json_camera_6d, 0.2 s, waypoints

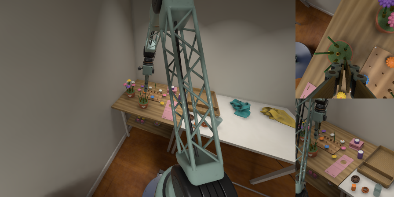R -19 -88 973, -9 86 50, 1 -50 87, 4. Base. Head -28 40. Camera 740, 0 -77 -64
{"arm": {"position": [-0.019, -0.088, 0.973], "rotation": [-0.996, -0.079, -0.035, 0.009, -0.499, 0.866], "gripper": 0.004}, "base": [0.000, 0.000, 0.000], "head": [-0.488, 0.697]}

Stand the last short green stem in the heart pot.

{"arm": {"position": [-0.019, -0.083, 0.975], "rotation": [-0.997, -0.072, -0.034, 0.008, -0.511, 0.859], "gripper": 0.000}, "base": [0.000, 0.000, 0.001], "head": [-0.488, 0.697]}
